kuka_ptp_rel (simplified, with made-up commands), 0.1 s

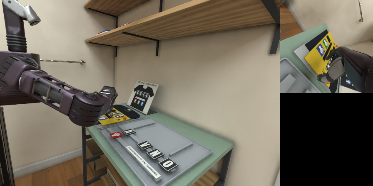R joints 61 52 -74 117 78 -48 -43, 452 -67 875, 38 6 -92, -9 100 3, 34, tips 13 7 104, 12 72 105, 5 36 62, -8 33 55, -18 33 50. Torso joints 628. Camera 180 -807 1186, 53 82 -21, 84 -53 6

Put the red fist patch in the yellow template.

PTP_REL {A1 -0.66, A2 3.31, A3 0.74, A4 -0.38, A5 2.98, A6 0.44, A7 -3.98}
GRIP(34.8)
